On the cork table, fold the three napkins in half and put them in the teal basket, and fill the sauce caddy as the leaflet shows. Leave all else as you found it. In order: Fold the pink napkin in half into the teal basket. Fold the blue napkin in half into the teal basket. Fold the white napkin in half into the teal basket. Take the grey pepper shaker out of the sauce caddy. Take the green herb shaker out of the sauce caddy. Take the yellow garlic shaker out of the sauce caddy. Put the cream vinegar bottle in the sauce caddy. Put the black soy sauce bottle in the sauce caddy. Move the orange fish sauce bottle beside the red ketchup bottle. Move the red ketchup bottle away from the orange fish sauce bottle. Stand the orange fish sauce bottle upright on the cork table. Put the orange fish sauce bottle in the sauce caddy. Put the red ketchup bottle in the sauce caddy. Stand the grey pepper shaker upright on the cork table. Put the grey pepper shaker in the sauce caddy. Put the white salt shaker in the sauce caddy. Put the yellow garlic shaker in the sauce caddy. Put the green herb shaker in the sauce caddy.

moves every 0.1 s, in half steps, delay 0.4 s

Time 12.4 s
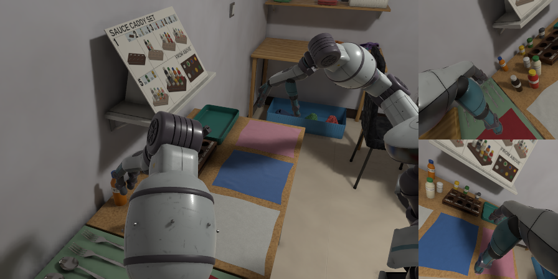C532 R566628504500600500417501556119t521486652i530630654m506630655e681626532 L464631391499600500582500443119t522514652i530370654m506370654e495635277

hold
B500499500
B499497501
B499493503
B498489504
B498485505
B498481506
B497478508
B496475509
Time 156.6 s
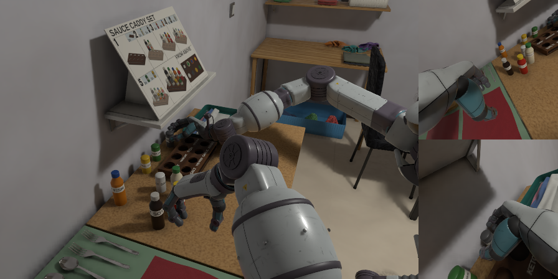C532 R463678542408539490489500599062t521517653i530599654m506599654e617624550 L494640381500600500593500464061t521483653i530401655m506401655e553629269

hold
Rt500501500m500499500
Rt500505500i500496500m500496500
Ri500495500m500495500
Rt500505500i500495500m500495500
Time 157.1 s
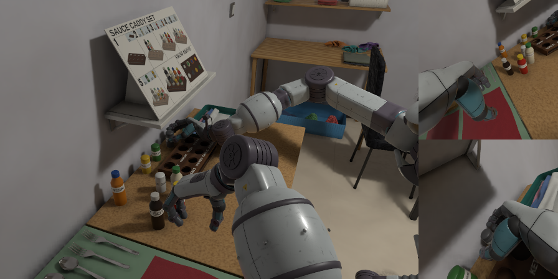C532 R462679542408539490489500599061t521517653i530599654m506599654e616624549 L494640381500600500593500464061t521483653i530401655m506401655e553629269

Rt500504500i500495500m500495500
Rt500504500i500496500m500495500
Rt500504500i500496500m500495500
Rt500504500i500496500m500495500
Rt500504500i500496500m500495500
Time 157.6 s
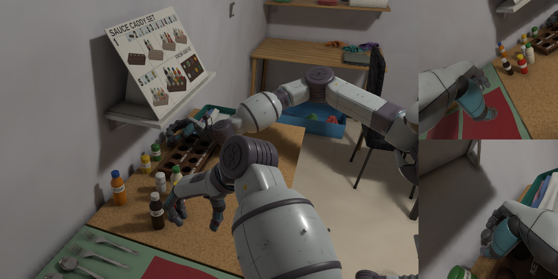C532 R462679542408539490489500599049t521523653i530593654m506593654e616624549 L494640381500600500593500464061t521483653i530401655m506401655e553629269

Rt500504500i500496500m500495500
Rt500504500i500496500m500495500
Rt500504500i500496500m500495500
Rt500504500i500496500m500495500
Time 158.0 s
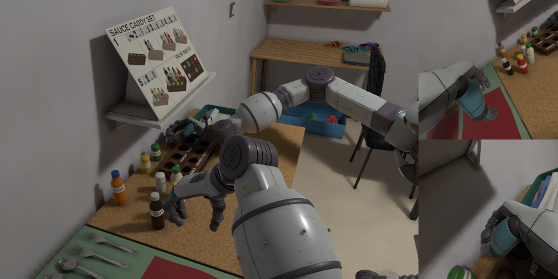C532 R462679542408539490489500599039t521527653i530588654m506586654e616624549 L494640381500600500593500464061t521483653i530401655m506401655e553629269

Rt500499500i500496500m500501500
Ri500496500m500501499
Rt500505499i500499500m500498499
Rt501511498i500497499m500495499
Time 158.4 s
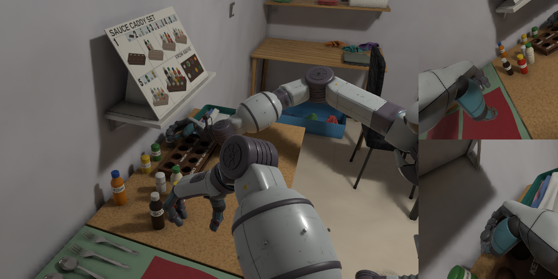C532 R462679542408539490489499599033t522530654i530584654m506583655e616624549 L494640381500600500593500464061t521483653i530401655m506401655e553629269

Rt501516497i500495498m500494499
Rt501513497i500494498m500495499
Ri500493498
hold
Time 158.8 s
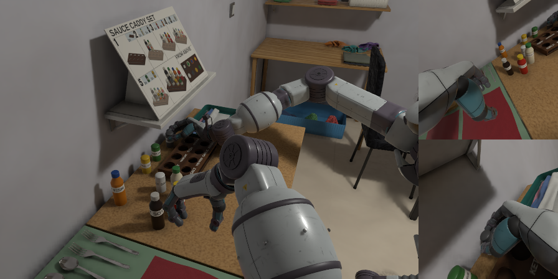C532 R462679542408539490489500599031t522531653i530583655m506582654e616624549 L494640381500600500593500464061t521483653i530401655m506401655e553629269

hold
hold
hold
hold
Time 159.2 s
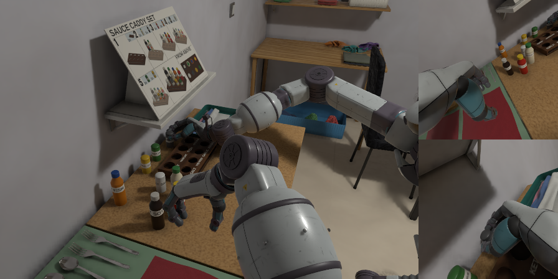C532 R462679542408539490489499599030t522532653i530583654m506582655e616624549 L494640381500600500593500464061t521483653i530401655m506401655e553629269

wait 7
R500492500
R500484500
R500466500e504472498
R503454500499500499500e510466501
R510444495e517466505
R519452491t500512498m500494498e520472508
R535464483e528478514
